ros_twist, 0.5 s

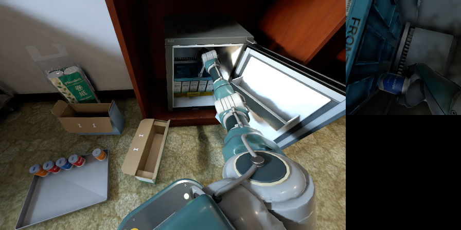R 692 -677 396, 21 -86 -46, 97 23 2, 46, tips 16 16 125, 24 78 125, 7 76 125, -10 43 56, -22 42 51. Base. Head -32 52. Camera 116 -43 829, 52 -32 -79, -53 -85 0

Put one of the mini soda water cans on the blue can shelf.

twist: {linear: {x: 0.000, y: -0.001, z: -0.013}, angular: {x: 0.18, y: 0.06, z: 0.00}}
gripper: {position: 0.031}
thumb: {thumb_x: -0.001, thumb_y: -0.009, thumb_z: 0.001}
index: {index_x: 0.002, index_y: 0.004, index_z: 0.002}
middle: {middle_x: -0.001, middle_y: 0.004, middle_z: 0.001}
ring: {ring_x: 0.000, ring_y: 0.000, ring_z: 0.000}
little: {little_x: 0.000, little_y: 0.000, little_z: 0.000}
cmd_vel: {linear: {x: 0.000, y: 0.000}, angular: {z: 0.000}}
head: {pan: 0.00, tilt: 0.00}
